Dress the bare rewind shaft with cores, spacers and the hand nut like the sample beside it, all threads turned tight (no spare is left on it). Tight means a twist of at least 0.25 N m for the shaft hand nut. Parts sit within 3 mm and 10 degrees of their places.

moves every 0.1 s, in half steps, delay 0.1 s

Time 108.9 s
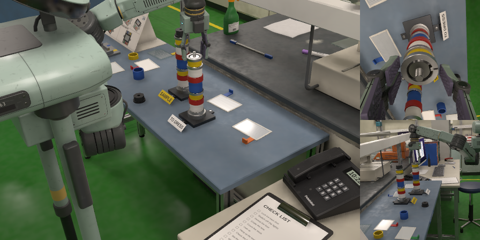C532 R502644586496599512405500469065e420609560

hold
hold
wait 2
R500482511495500498500
R497468525490500495500
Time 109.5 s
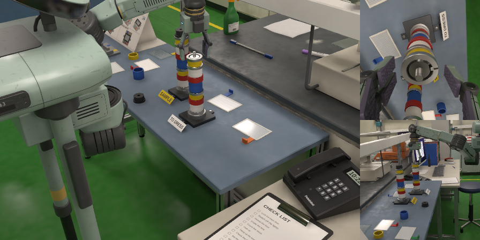C532 R502644586496599512405500469072e420609560

R475476548488500496500
R451498568486500497500
R433526572490500497500
R426548569
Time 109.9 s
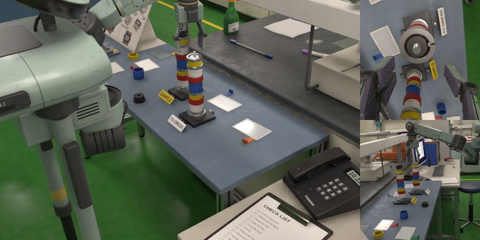C532 R497640595499600503405500469072e419610561

R422562560498500501500
R422570553
R424574548500498500500
R428576540
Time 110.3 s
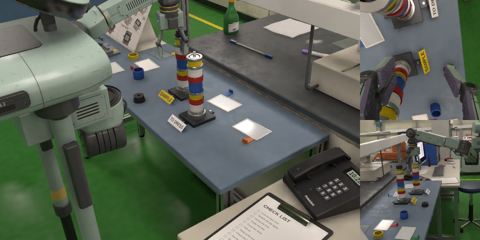C532 R478654609500600500405500469072e405621561

R426580537e446532486
R427582534e449524483
R427584532500500500500e451530484
R426584530
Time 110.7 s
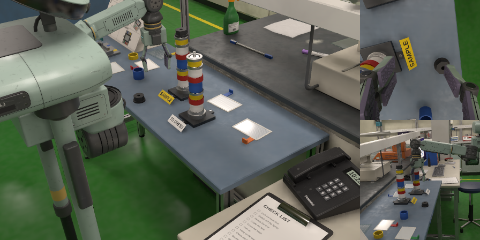C532 R465669616500600500405500468072e397626559

R428582530
R436572529
R450558521
R468536512
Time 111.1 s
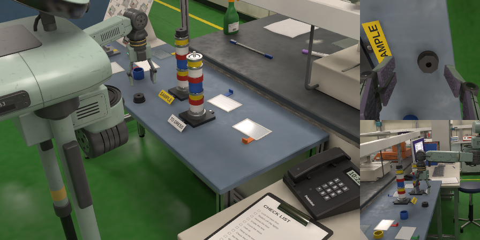C532 R449687623500600500405500468072e388635556

R483516506
hold
hold
R502500499
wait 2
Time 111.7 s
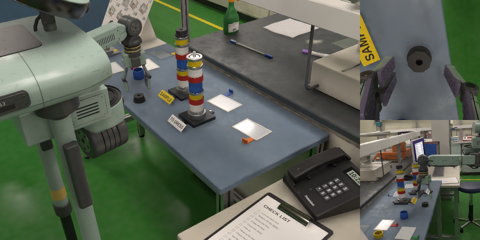C532 R445692624500600500405500468072e386637555

R501514502500506500500
R501526502500510500500
R501538502500510500500
R500540500
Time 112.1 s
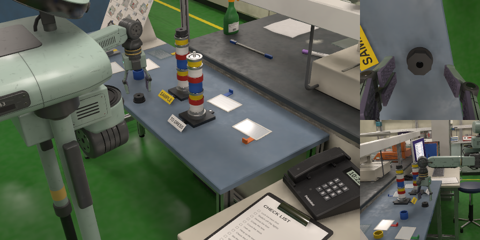C532 R445697625500600500404500474072e386640556

R500532500
R500522500
R500512500
R500504500
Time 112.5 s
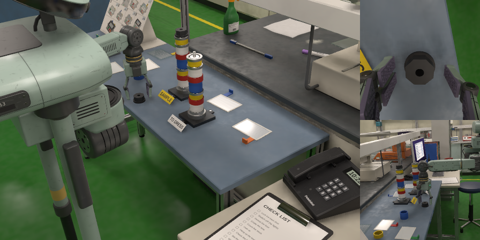C532 R445702625500600500403500474072e386642556

hold
R500500500500500500466
hold
hold
hold
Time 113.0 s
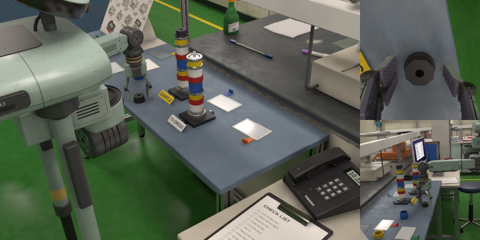C532 R445702625500600500403500474061e386642556

hold
hold
hold
hold
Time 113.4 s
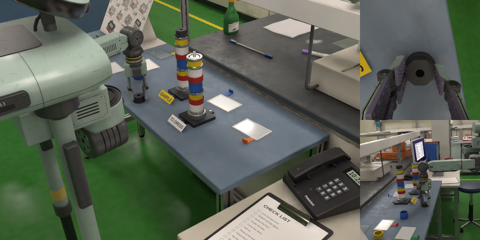C532 R445702625500600500403500474040e386642556

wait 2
R500478500
R505454496500496500500
R523436481500482500500
R546428463500468500500
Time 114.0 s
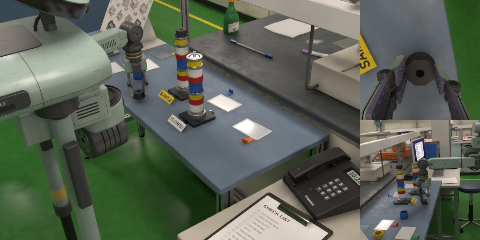C532 R447694623500600500405500469040e386638556

R566426460500462500500
R580426463500462500500
R587428471500464500500
R590428477497468499500
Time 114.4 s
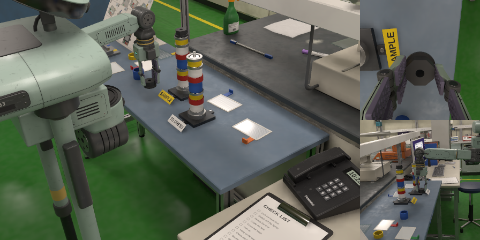C532 R461680616500600501416500446040e391630557

R589428481497470499500
R593426480500470500500
R591430480500472500500
R591428480500472500500
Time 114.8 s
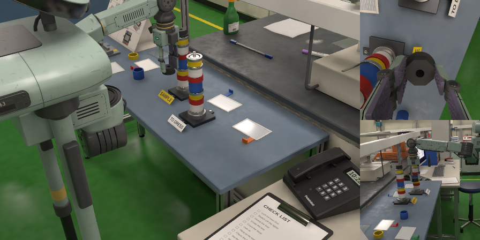C532 R483662611500600500432500427040e409618562

R591428480500470500500
R591428480499470498500
R590428479499470498500
R586428474500470500500
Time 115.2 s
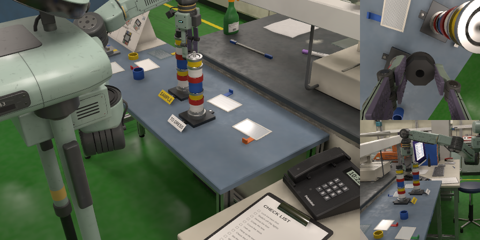C532 R503646607500600499450499413040e428610562

R570434452502468499500e563466487
R548442430502464499500e529468480
R517460421500468500500e490468478
R491480426500478500500e466474483
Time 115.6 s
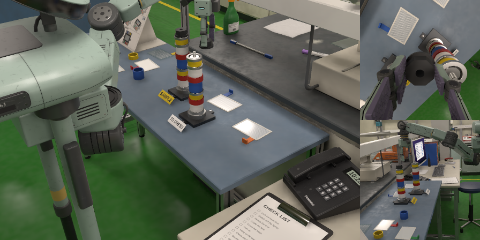C532 R514635596500600500470500405040e437604559

R483494444500486500500e462490491
R485500467497492499500e475504501
R492502484497496499500e486510508
R495502491e495512508
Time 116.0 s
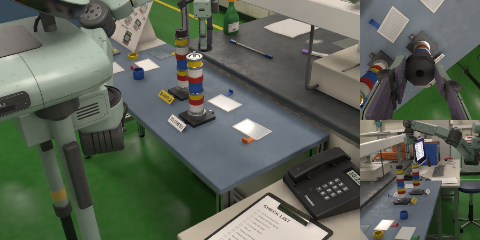C532 R511633585500600500480500402040e430602558

R497500497e498510505
R497500499
R499500498500498500500
R499500498
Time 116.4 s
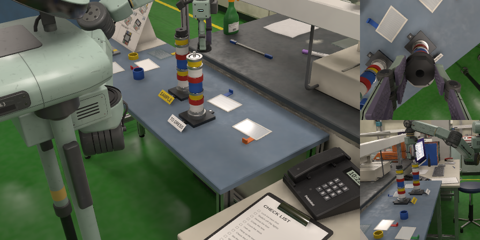C532 R511633585500600500480500402040e429603558

hold
hold
R482500503e488512507
R464500507e472516506
R460500509e471516507
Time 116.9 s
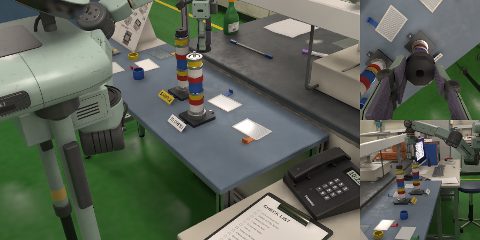C532 R509633585500600500481500402040e428604559

R472500506e479514506
R484504502e487512505
R488506502
R494508502
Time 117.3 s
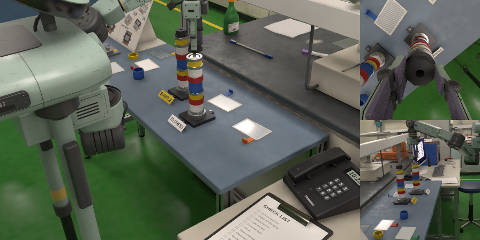C532 R503634586500600500481500402040e422607560

R498510501
R500512500
R500512500
R500514500
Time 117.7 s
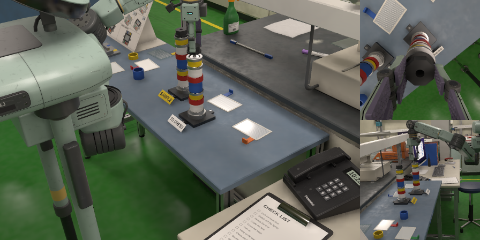C532 R502636586500600500481500402040e422608560

R500512500
R500508500
hold
hold
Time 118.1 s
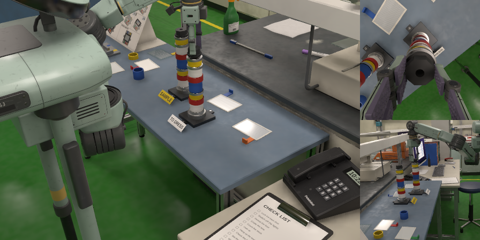C532 R502638586501600500481500402040e421609560

R500504500501546502500
R500502500501594502500
R500502500498612501500
R500502500498614501500e506520511
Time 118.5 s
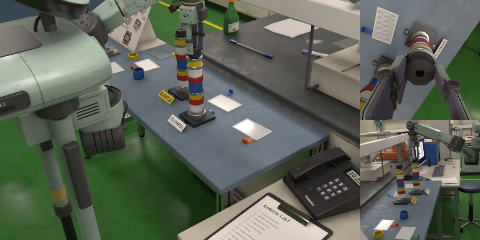C532 R502638586500600500434500425040e422613563

R499502498500614500500e502510506
R499502498500616500500e497500499
R499502498500614500500e500500500
R499502498500612500500e501506504
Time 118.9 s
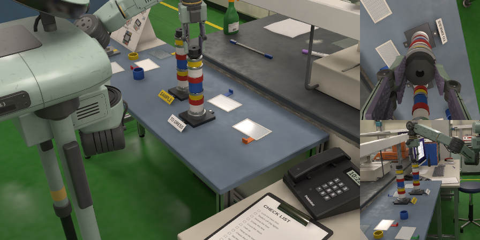C532 R502638586500600500401500489040e423613563

R499502498501612502500e500500500
R499502498501612502500e500500500
R499502498500614500500e499496498
R500502500498614501500
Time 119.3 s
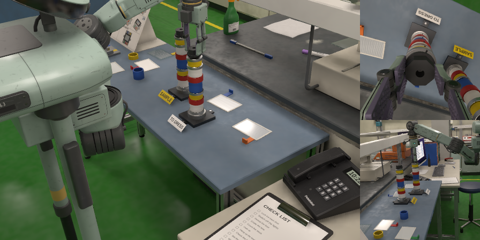C532 R502638586500600500425500566040e423614563

R499502498498614501500e500500500
R499502498500614500500
R499502498500612500500e498500501
R499502498501612502500e500498500
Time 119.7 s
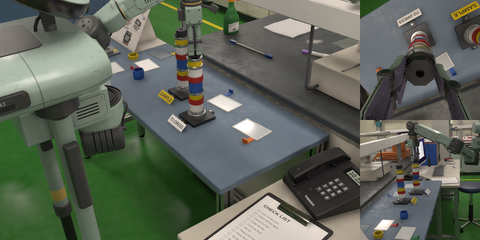C532 R502638586500600500500500600040e423614564

R499500498501612502500e499494496
R500500500498614501500e499500498
R499500498498610501500e503506503
R499500498500612500500e500500500
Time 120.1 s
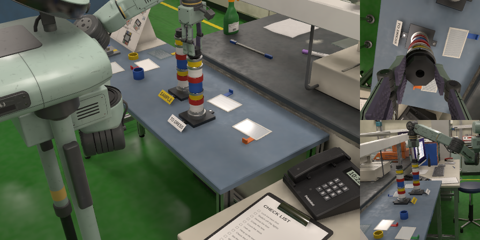C532 R502638586500600500580500560040e423614563

R499500498501614502500e500500500
R499500498501614502500e499496498
R499500498501614502500
R499500498498614501500e499498498
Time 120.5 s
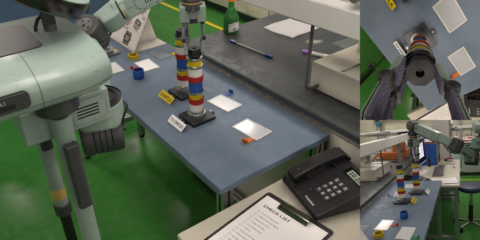C532 R502638586500600500600500491040e423614563

R500500500498614501500
R500500500500606500500e505514507
R500500500500574500500
R499500498500536500500
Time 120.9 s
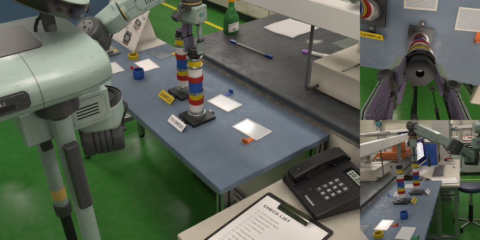C532 R502638586500600500561500421040e423616564

R499500498500516500500
hold
hold
R500500500500498500511
